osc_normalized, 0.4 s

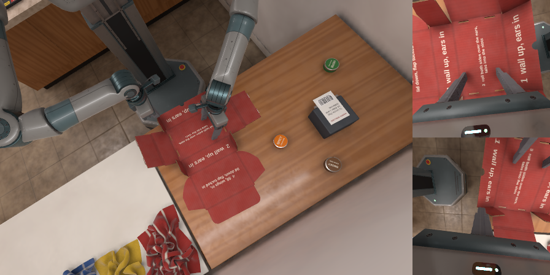R 478 -75 86, -1 0 -100, 99 -11 -1, 0. L 630 80 18, -3 -29 -96, -99 11 0, 88. Base. Camera 950 30 922, -31 2 -95, 53 83 -16

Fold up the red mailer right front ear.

[-0.239, 0.166, -0.106, -0.016, -0.138, -0.005, 1.00, 0.000, -0.003, 0.000, 0.000, 0.000, 0.000, -0.38, 0.000, 0.000, 0.000]
